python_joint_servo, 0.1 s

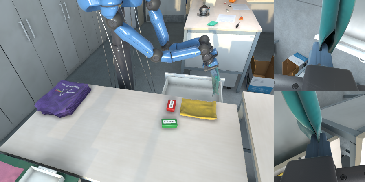R joints -34 40 62 -7 -73 -76, 665 144 939, 47 17 -87, 81 30 50, 4. L joints 5 15 103 -7 -88 -76, 609 291 939, 47 17 -87, -81 -30 -50, 3. Torso joints 696. Base. Camera 940 -1015 1713, -52 58 -63, 78 62 -8
right.servo_j([-0.589, 0.691, 1.087, -0.122, -1.271, -1.333])
right.gripper.move(0.004)
left.servo_j([0.087, 0.253, 1.797, -0.129, -1.540, -1.330])
left.gripper.move(0.003)
torso.move(0.696)
base.move(0.000, 0.000, 0.000)

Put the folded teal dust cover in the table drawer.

right.servo_j([-0.588, 0.691, 1.106, -0.121, -1.290, -1.337])
right.gripper.move(0.006)
left.servo_j([0.088, 0.258, 1.808, -0.129, -1.556, -1.331])
left.gripper.move(0.000)
torso.move(0.673)
